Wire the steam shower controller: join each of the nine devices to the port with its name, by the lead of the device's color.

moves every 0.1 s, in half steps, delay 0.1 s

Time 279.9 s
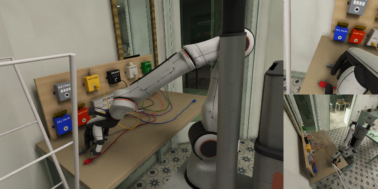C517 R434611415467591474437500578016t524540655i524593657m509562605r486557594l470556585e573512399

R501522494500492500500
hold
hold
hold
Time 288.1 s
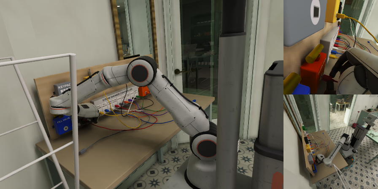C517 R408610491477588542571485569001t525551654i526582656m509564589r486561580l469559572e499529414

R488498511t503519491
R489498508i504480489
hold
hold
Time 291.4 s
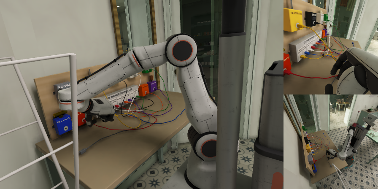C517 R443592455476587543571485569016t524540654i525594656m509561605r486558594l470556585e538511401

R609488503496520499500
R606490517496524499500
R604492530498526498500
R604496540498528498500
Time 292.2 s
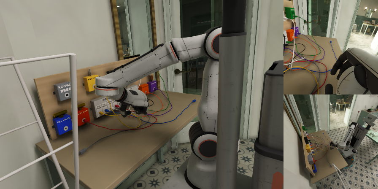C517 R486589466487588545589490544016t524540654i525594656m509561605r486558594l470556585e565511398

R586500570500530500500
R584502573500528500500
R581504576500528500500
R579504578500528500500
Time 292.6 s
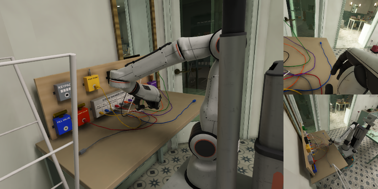C517 R505590481495589545596492526016t524540654i525594656m509561605r486558594l470556585e566511394

R577504580500528500500
R577506580500528500500
R575506581502528500500
R574506581502526500500
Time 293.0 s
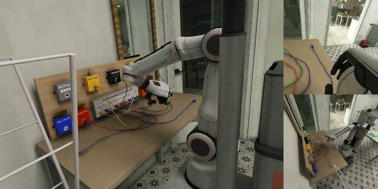C517 R521591497502590544600494507016t524540654i525594656m509561605r486558594l470556585e559510395

R574508583502526502500
R572510583502528502500
R572510583502528500500
R572512585502526500500
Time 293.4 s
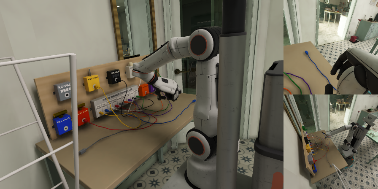C517 R537593515509590543599496488016t524540654i525594656m509561605r486558594l470556585e550510405

R572514583502526502500
R572516583502526502500
R572516583502526502500
R572518583502526502500
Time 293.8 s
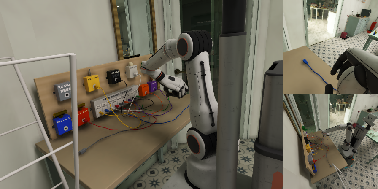C517 R553596532515590540595497469016t524540654i525594656m509561605r486558594l470556585e545513422

R572522583502526502500
R574526581502526500500
R573530577502526500500
R572538573504524501500
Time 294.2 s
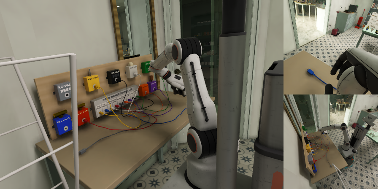C517 R569601549522591536587499451016t524540654i525594656m509561605r486558594l470556585e544521443

R568548566504520501500
R557552548502514502500
R536550527502508500500
R518536511
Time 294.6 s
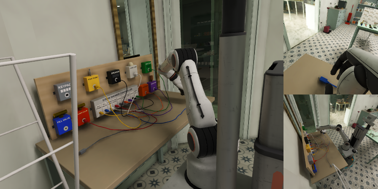C517 R582611562525591533580500440016t524540654i525594656m509561605r486558594l470556585e547530458

R507518503
hold
hold
hold
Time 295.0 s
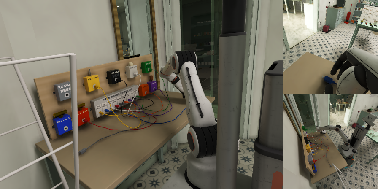C517 R584615563526590534580500439016t524540654i525594656m509561605r486558594l470556585e547531458

hold
R497498496
R495498497
hold
hold
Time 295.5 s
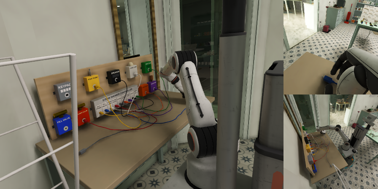C517 R583615563526590534580500439016t524540654i525594656m509561605r486558594l470556585e547531458

hold
R505506493t500501500i500499500
R510514488t500506498i500495498m500500498r500500499l500500499
R512520487502500502500t500502500i500498500m499500500r500499500l501500500
R508520490t500502499i500497499
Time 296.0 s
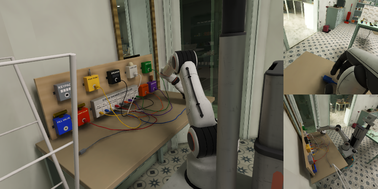C517 R584617561526590534580500439012t524543653i525591655m509561604r486557593l470556584e548530457

R505520493t501508498i501491497m500501497r500500497l500500497
R503516495t500501501i500498501m500501501r500501500l500500501
R501508496t501503499i501496499m500500499r500500499l500500499
Rt499497502i499503502m500500503r500500502l500500502
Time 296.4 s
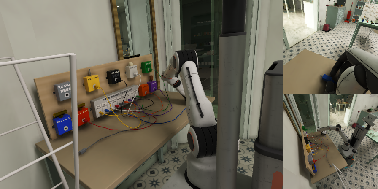C517 R585621560525590535580501440006t525547653i525587656m509562604r486557593l470555584e548530458

R500498498t500498501
hold
Rt500503501i500498501
Rt500505500i501496500
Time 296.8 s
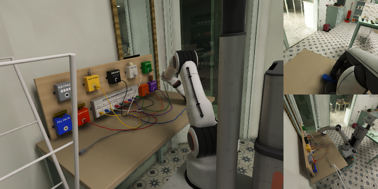C517 R585621560525590535580501440008t525545654i525588656m509561606r486557594l470556585e548530458

Rt500505500i501495500
Rt500503500i501495500
Rt500498500i499500500
Rt500503498i500496498m500500498r500500498l501500498
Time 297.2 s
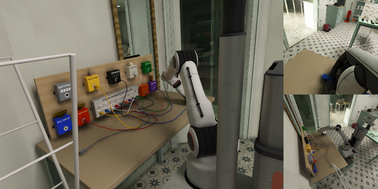C517 R585621560525590535580501439002t525550655i526584657m509562606r486557594l470556585e548530458

Rt501508495i501492495m500499495r500500496l501500496
Rt501512495i502489494r500500496
Rt501507498i501494497m500500495r500500496l501501496
Rt500504499i500496499m500500495r500500496l501501496
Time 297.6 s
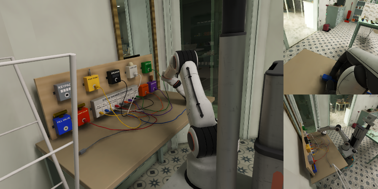C517 R585622560525590535580501439000t525551653i526582655m509561601r486557590l470556581e548530458

Rm500500496r500500496
Ri501495498m500500496r500501496l500501497
Rm500500496r500501496l500501497
Rm500500496r499501496l500501497
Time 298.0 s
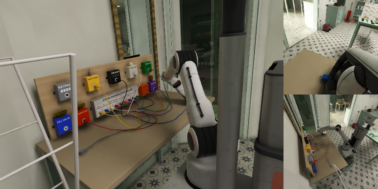C517 R585622560525590535580501439000t524550653i526583656m509561595r486557585l470557576e548530458

R500496498m500501496r499501497l500501497
R493482493
R483464487500498500500m500502498r500502498l500501498
R464450473500494500500
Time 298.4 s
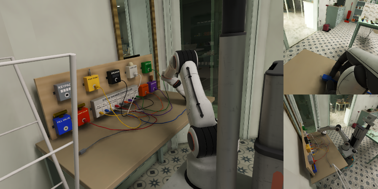C517 R584619560525590535580501440001t524550653i526583656m509562590r486558581l469559573e547529456

R445446458500490500500t501505499r500502499
R432450444502486502500m500501499r499502499
R426458435503482504500t501506498i501493497
R425464430501480504500t501508497i501492496
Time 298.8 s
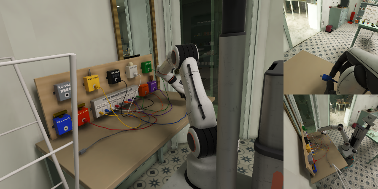C517 R572609551521590538585502447001t525551654i526583656m509564589r486561579l469559572e545520441

R424468428501480504500t501509496i502491495
R426474427501480504500t501510496i502490495
R426476427499478504500t501511495i502489494
R426478425499478504500
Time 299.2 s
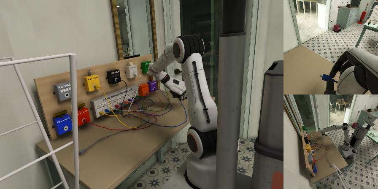C517 R555603536513590542592505461001t524551654i526582656m509564589r485561579l469559572e545513422

R428482425499480504500t502512495i502488494
R427484423499480504500
R430486424499480504500
R427488423499478504500
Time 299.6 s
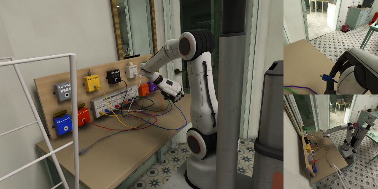C517 R538599520504590544597507476001t524551654i526582656m509564589r485561579l469559572e549510407

R427488423499478506500
R427488423497478507500
R428492425497480505500
R426494425497480505500
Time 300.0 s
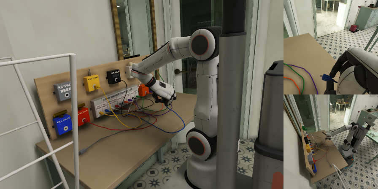C517 R522597503495589545599510492001t524551654i526582656m509564589r485561579l469559572e557510397

R426494427497478505500
R426494427497478507500
R426496427497478507500
R424496426497478505500
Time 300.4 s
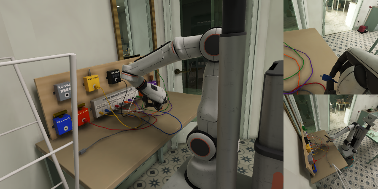C517 R505595487486589543599513507001t524551654i526582656m509564589r485561579l469559572e563511394

R422498428497478505500
R419498431497478505500
R419500431497478505500
R419502435497478507500
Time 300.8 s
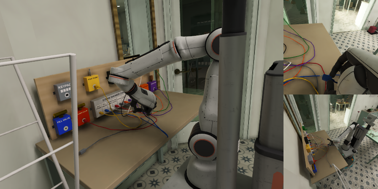C517 R488595471478589540596514522001t524551654i526582656m509564589r485561579l469559572e563511397

R416502435495478507500
R412502438495478505500
R411504443497476505500
R408506447497476507500
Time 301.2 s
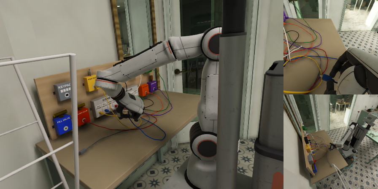C517 R469596457470589534592517537001t524551654i526582656m509564589r485561579l469559572e557510401

R407508454495478507500
R402510461495478505500
R400512469497476505500
R398514478497476505500
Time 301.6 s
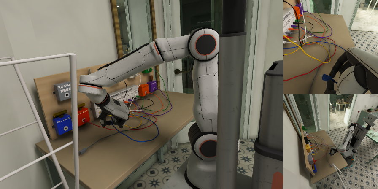C517 R448598448463589528584520550001t524551654i526582656m509564589r485561579l469559572e544510402

R396516488495478505500
R394518503495478507500
R398518519497476507500
R400520532497476507500
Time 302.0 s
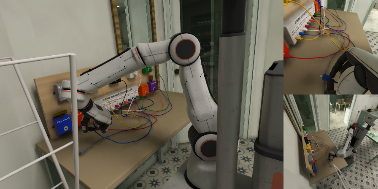C517 R426602446457588519575523562001t524551654i526582656m509564589r485561579l469559572e529513403

R403522544497478505500
R409524555497482505500
R418522557497488505500
R437516552499494504500
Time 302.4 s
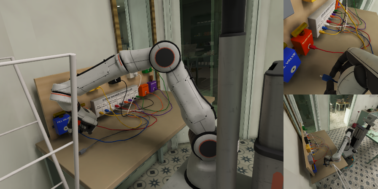C517 R405607455454588511565525572001t524551654i526582656m509564589r485561579l469559572e514519407

R457512541
R477506525
hold
hold
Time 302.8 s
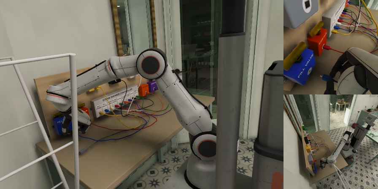C517 R397610461453588510563526573001t524551654i526582656m509564589r485561579l469559572e508522409

Rt502508497i502491496
Rt501505499i501495498
hold
Rt501505498
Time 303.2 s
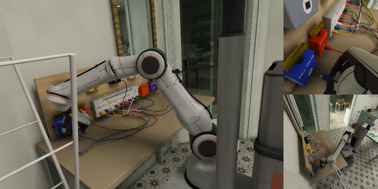C517 R397609461452587510563526573001t525551654i526583656m509564589r485561579l469559572e508522409

R505498503
hold
hold
hold
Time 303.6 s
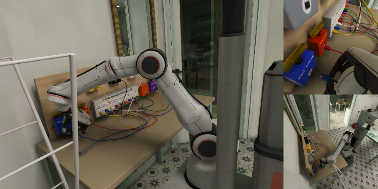C517 R397610462452587510563526573001t525551654i526583656m509564589r485561579l469559572e509522409

R491496508500500502500
R480496514502502502500
R477498517502504502500
R481498516501504504500
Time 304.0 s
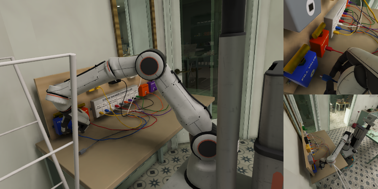C517 R394609464452587511564526573001t525551654i526583656m509564589r485561579l469559572e505524410

R487496515t501506498i501494497
R490496512500502502500t501505498
R490498510
R492498510
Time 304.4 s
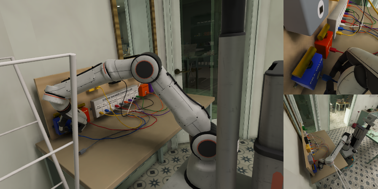C517 R391609467451586512565527571001t525551654i526583656m509564589r485561579l469559572e502526411

R495496507
Rt501506498
Rt501507497i501492497
Rt502508497i502491496
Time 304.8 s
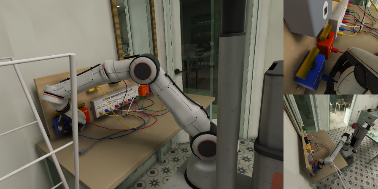C517 R390609467451586513565527571001t524551654i526583656m509564589r485561579l469559572e502527412

Rt502512495i502488494m500500501l500500501
R495498505t503518492i503483491
R489498508t503519491i504481490
R486498511i504480489l501500500
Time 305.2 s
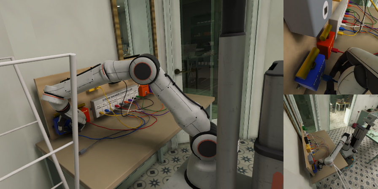C517 R389609468451586513565527571001t524551654i525583656m509564590r485561580l468559572e501527412

R486496513m500500499
R487494509t503518491
hold
hold
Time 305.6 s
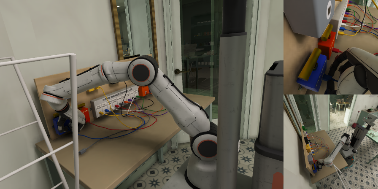C517 R389609468451586513566527570000t524552653i530583656m509564589r485561580l469559572e500528412

R495496505t502509496i499489495
R500496502t501500500i500499500l500500501
R500498502t500499500i500501500l500500501
Rt500499500i501502500l501500500
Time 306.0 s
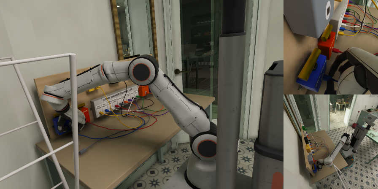C517 R389609469451586513565527571002t524551654i530584657m509564589r485561580l468559573e501527412

Rt500498500i501502500l501500500
Rt500497500i500502500
Rt500496500i500504500
Ri499503500m500499503r500499502l500499502
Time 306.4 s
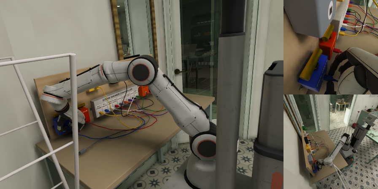C517 R388609469451586513565527571007t523548654i530587657m509564589r485561580l468559573e500528412

Rt501498501i497502500m500498509r501497505l501497504
Rt501498501i497500500m500497511r500497509l501497508
R504496499i497500500m500499510r500500506l501499505
Ri497500500m500500507r500500505l501500503
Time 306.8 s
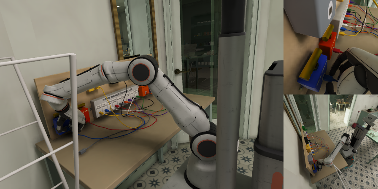C517 R388609469451586513565527571009t524545655i527589657m509561601r486558588l469556580e501528412

R504496499i498500500r500500503l501500502
Rm500500502r500500503l501500502
Rr500500503l500500502
Rr500499502l500500502
